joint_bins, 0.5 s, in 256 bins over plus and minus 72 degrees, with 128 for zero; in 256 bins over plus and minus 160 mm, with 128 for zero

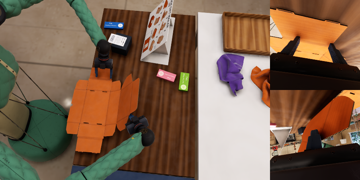R joints 72 35 -86 78 -48 76 -92, 807 -65 162, -45 68 -58, -83 -55 0, 0. L joints 43 63 -72 115 -97 54 -47, 594 240 18, 0 -51 -86, 100 -1 0, 84. Torso joints 738. Base. Camera 876 -509 1480, -4 42 -91, 99 11 0

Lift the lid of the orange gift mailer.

129 143 128 161 126 117 143 0 128 128 128 128 128 128 128 195 129 128 128 128
